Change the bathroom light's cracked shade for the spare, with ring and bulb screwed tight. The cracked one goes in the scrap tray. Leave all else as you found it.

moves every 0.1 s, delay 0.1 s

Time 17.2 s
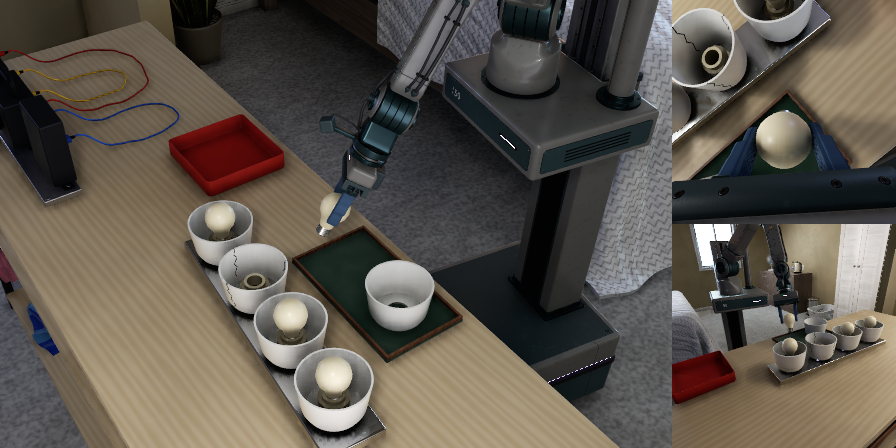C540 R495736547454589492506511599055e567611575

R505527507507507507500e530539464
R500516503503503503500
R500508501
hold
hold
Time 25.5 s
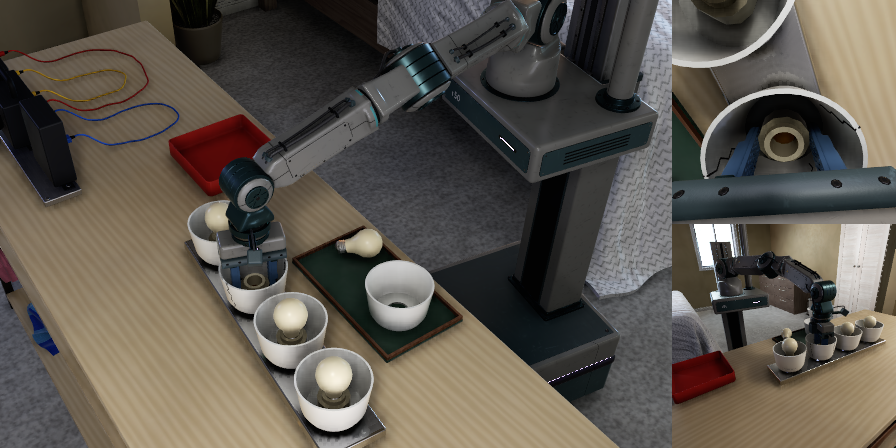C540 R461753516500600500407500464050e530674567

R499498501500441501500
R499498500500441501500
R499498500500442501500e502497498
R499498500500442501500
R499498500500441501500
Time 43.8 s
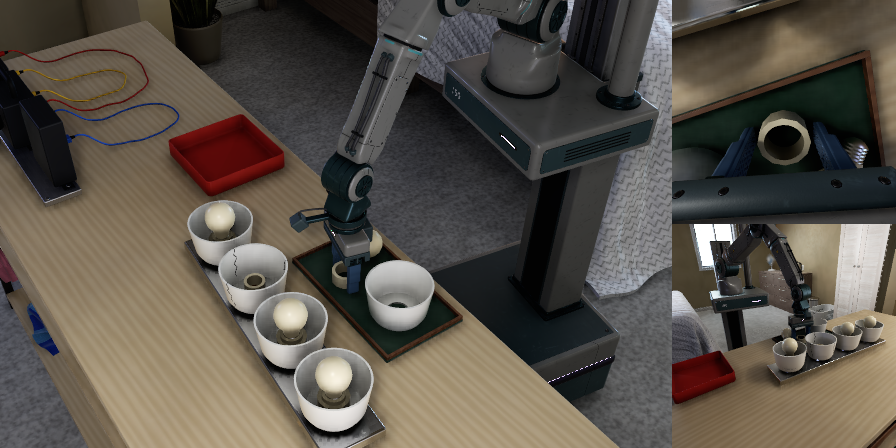C540 R501761532500600500465500594062e538634573

R500499500
hold
R501499500
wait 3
R500494500
R499486500499501501500
R495474500496503505500
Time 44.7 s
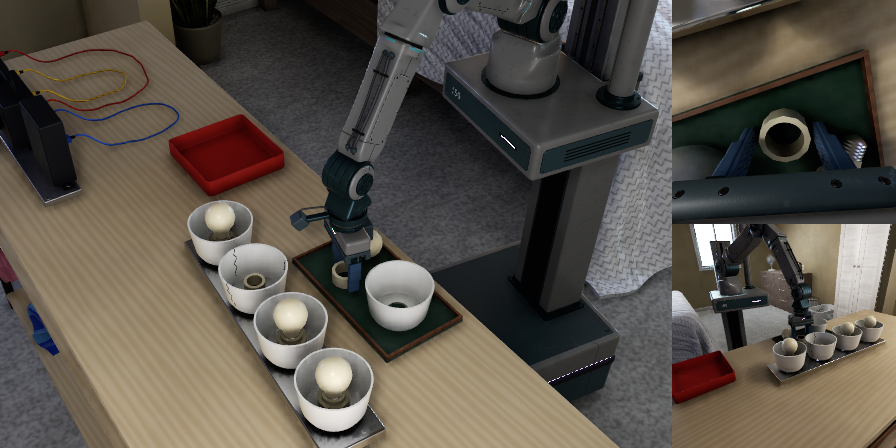C540 R501760532500600500465500594062e539633573

R489465499493506510468
R476458497487511516500
R462456496483516521500
R451459497486518520500
R448466498491519515500
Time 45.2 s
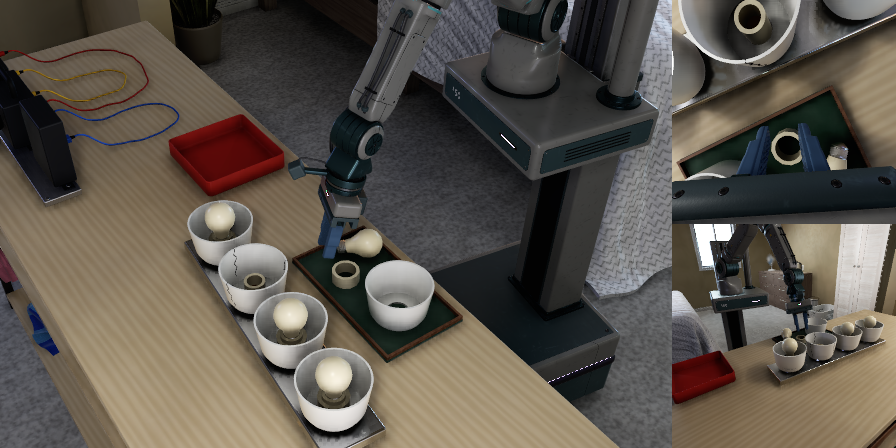C540 R489741531474595483481512597030e546619579

R451477499496518511500
R458486500500516509500e515516476
R470494500502511507500
R481499499502506505500
R490501501
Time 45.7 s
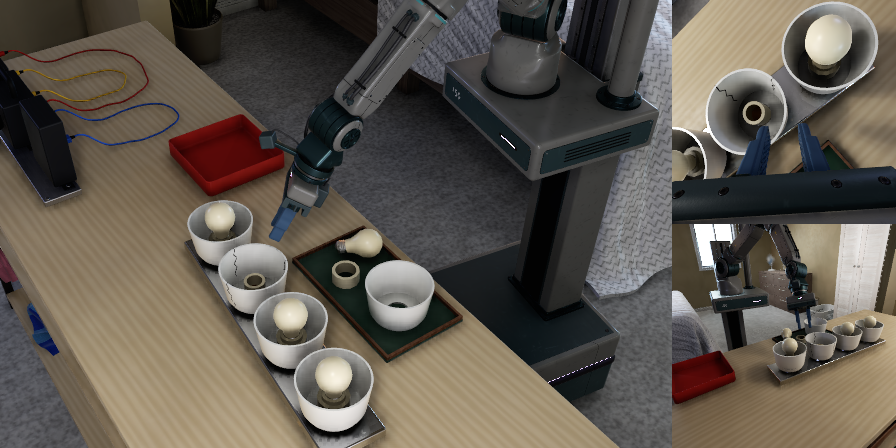C540 R468732530454588489504515599030e553622571

hold
hold
hold
R500500500
R499501500
R497506500
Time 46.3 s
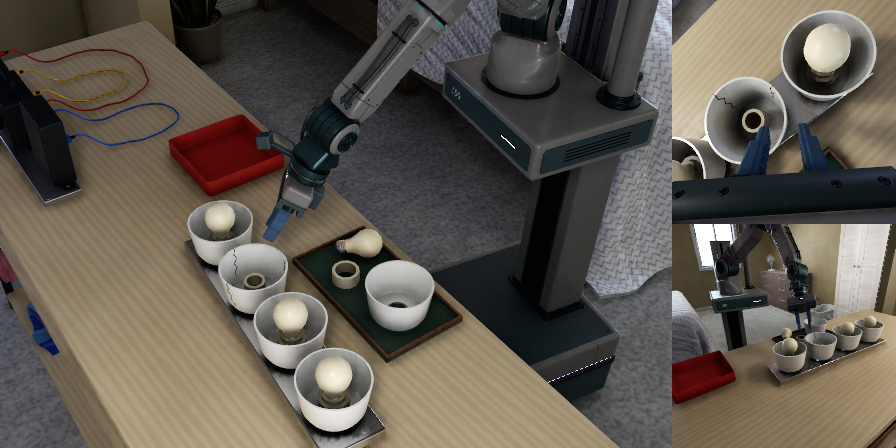C540 R467732531453588490505514599030e554624570

R493512500
R489519499500501500500
R487523497
R487523497
R489520498
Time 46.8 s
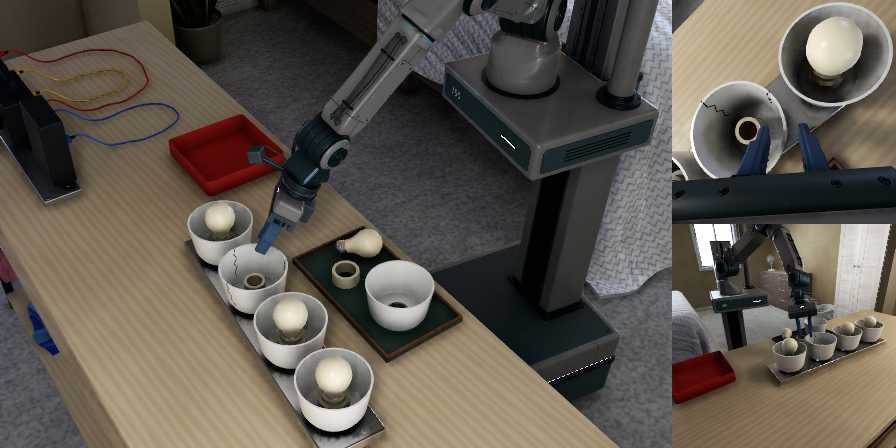C540 R462740530453588491506514599030e549630568

R492514499
R495510499
hold
hold
R500500500
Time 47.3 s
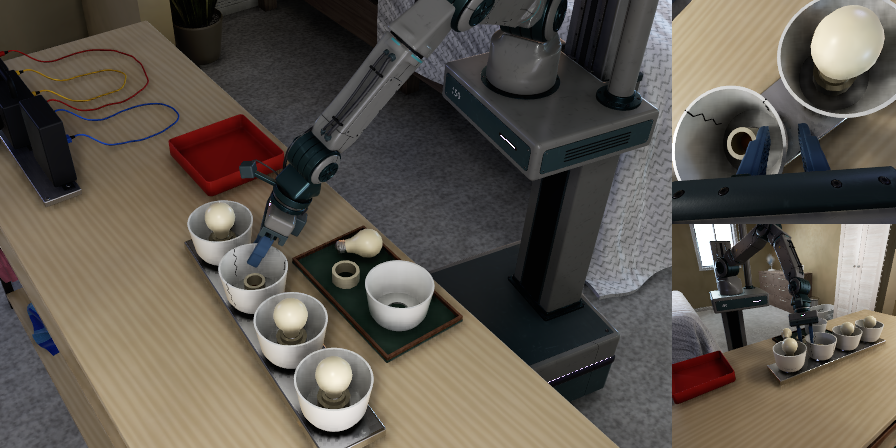C540 R459746529453588490506514599030e545636566

R500500500500500500470
hold
hold
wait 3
R500492500
R500483500
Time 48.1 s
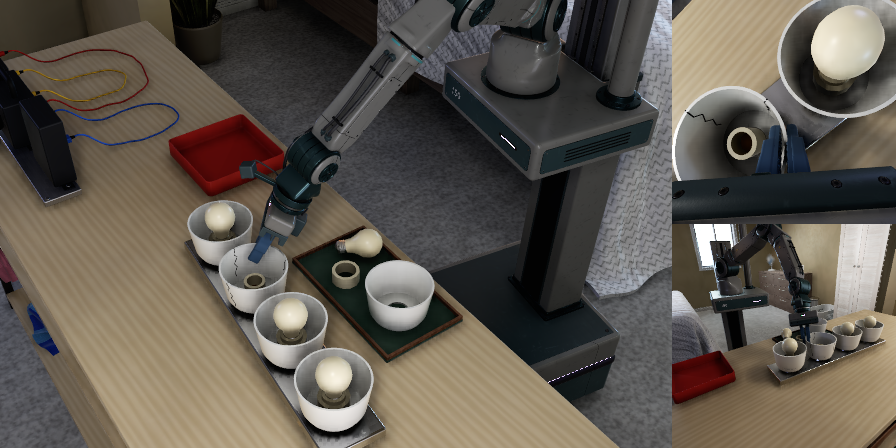C540 R459746529453588491506514599006e545636566

R500468501
R500457503
R499447512499504500500e515469513
R497446524499510500500e518469513
R495452540500516500500
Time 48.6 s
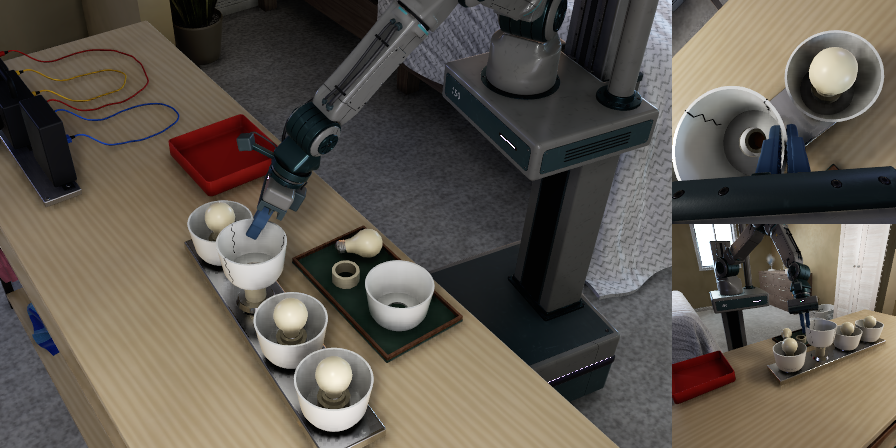C540 R459729531452588491508514599006e549626571

R493462553500520500500
R492475563500521500500
R491483567500521500500
R491491569500521500500e500491510
R491497569500520500500e496495508
